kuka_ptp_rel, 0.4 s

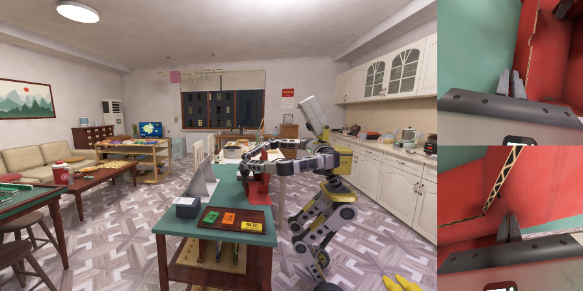R joints 91 13 -112 59 -67 89 32, 484 -108 798, -34 -7 -94, 18 -98 1, 3. L joints 85 33 -95 75 -73 60 -44, 547 96 829, 8 -46 -88, -98 -17 0, 8. Torso joints 328. Base. Camera 414 1352 1353, 24 -95 -18, -97 -25 -1

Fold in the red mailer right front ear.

R: PTP_REL {A1 0.18, A2 0.13, A3 0.05, A4 0.22, A5 0.06, A6 0.09, A7 0.08}
R: GRIP(4.0)
L: PTP_REL {A1 1.86, A2 0.68, A3 -2.25, A4 2.26, A5 0.88, A6 -1.00, A7 1.40}
L: GRIP(58.3)
SET_torso({t1 -1.5})
SET_base({forward 0.0, left 0.3, turn_left 0.04})
